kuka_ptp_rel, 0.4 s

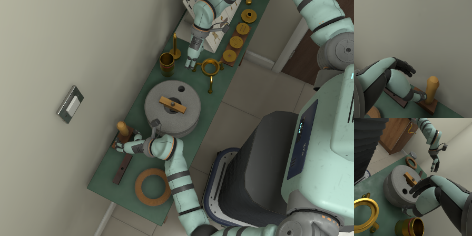R joints 89 69 -126 94 -19 35 66, 429 -270 945, 1 3 -100, 16 99 3, 32, tips 13 17 105, 18 62 105, 3 61 105. L joints 37 20 -50 86 11 -77 150, 567 59 920, 52 -48 -71, -68 -73 0, 51, tips 12 -7 105, 18 -71 106, 4 -71 106. Torso joints 355. Camera 309 298 2119, 9 -28 -95, -95 -31 0

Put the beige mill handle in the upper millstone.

R: PTP_REL {A1 -0.62, A2 11.85, A3 -0.42, A4 2.88, A5 -3.74, A6 0.79, A7 -7.40}
R: GRIP(32.5)
L: PTP_REL {A1 -0.02, A2 -0.05, A3 -0.10, A4 -0.39, A5 -0.23, A6 0.42, A7 0.05}
L: GRIP(51.6)
